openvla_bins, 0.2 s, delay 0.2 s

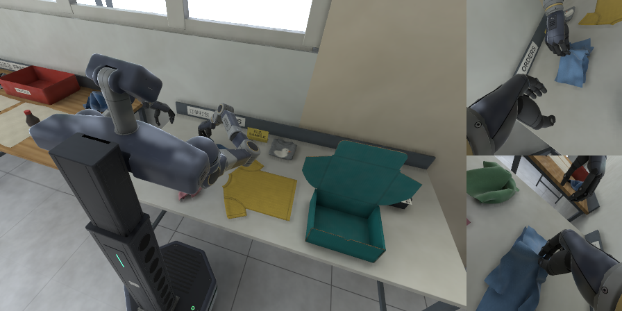R -159 -92 1367, -3 75 66, -94 -25 23, 0, tips 15 41 123, 21 55 125, 4 54 124, -12 50 122, -27 52 109. L -383 -186 1343, -3 75 66, -90 26 -34, 55, tips 15 -12 125, 21 -82 126, 4 -82 126, -13 -83 121, -27 -84 109. Base. Camera 923, 4 -75 -66

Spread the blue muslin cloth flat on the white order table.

128 135 136 128 128 128 0 128 128 128 128 128 128 128 128 128 128 128 128 128 128 128 128 128 128 128 128 128 145 128 128 128 128 128 128 128 128 128 128 128 128 128 128 128 128 128 128
